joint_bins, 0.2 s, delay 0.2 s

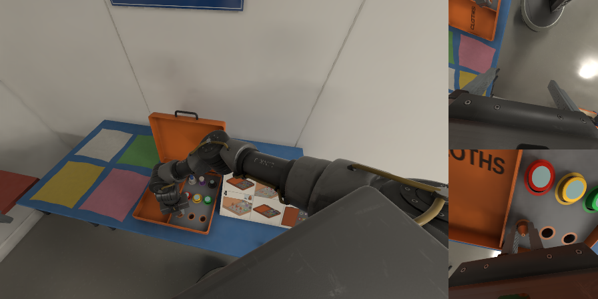R joints 67 -12 -119 56 -58 -6 -10, 472 27 38, 0 0 -100, -13 -99 0, 21. L joints 147 51 -131 139 -70 27 -130, 361 340 475, 0 0 -100, -87 50 0, 110. Torso joints 919. Base. Head -26 49. Camera 121 -34 812, 59 -29 -75, -43 -90 0

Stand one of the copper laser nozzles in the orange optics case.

128 128 128 127 128 128 128 34 128 128 128 128 128 128 128 255 128 128 128 128 128 128
